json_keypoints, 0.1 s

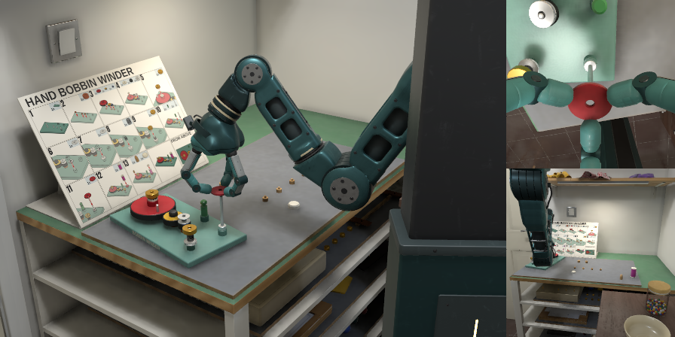R 165 404 118, -1 -1 -100, 24 -97 0, 32, tips 0 -25 136, 21 12 136, -21 12 136. Base. Camera -954 266 664, 91 6 -40, 6 -100 -2
{"arm": {"points": [165.8, 404.6, 237.5, 158.9, 428.9, 117.4, 171.4, 378.8, 117.6], "thumb": [0.0, -24.7, 136.2], "index": [20.8, 12.0, 136.1], "middle": [-20.5, 11.8, 136.2]}, "base": [0.0, 0.0, 0.000]}

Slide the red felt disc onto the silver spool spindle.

{"arm": {"points": [165.9, 404.8, 232.4, 160.6, 421.9, 112.3, 169.6, 386.0, 112.5], "thumb": [0.0, -20.2, 134.0], "index": [14.8, 8.0, 132.9], "middle": [-15.4, 8.8, 133.6]}}
